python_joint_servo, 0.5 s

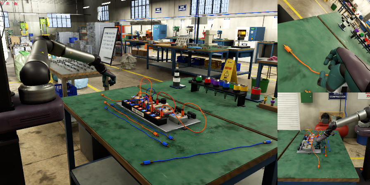R joints -72 73 -62 70 62 34 -1, 598 424 101, 1 -2 -100, 98 22 1, 9, tips 17 30 107, 18 64 108, 7 44 74, -10 40 66, -21 39 59. Torso joints 723. Base. Camera -91 -1014 510, 53 80 -27, 84 -55 0
arm.servo_j([-1.260, 1.270, -1.076, 1.215, 1.089, 0.589, -0.018])
arm.gripper.move(0.009)
arm.move_thumb(0.017, 0.030, 0.107)
arm.move_index(0.018, 0.064, 0.108)
arm.move_middle(0.007, 0.044, 0.074)
arm.move_ring(-0.010, 0.040, 0.066)
arm.move_little(-0.021, 0.039, 0.059)
torso.move(0.723)
base.move(0.000, 0.000, 0.000)

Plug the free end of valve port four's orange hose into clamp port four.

arm.servo_j([-1.249, 1.411, -1.063, 1.040, 1.238, 0.509, 0.411])
arm.move_thumb(0.017, 0.029, 0.107)
arm.move_index(0.017, 0.064, 0.108)
arm.move_little(-0.022, 0.040, 0.059)
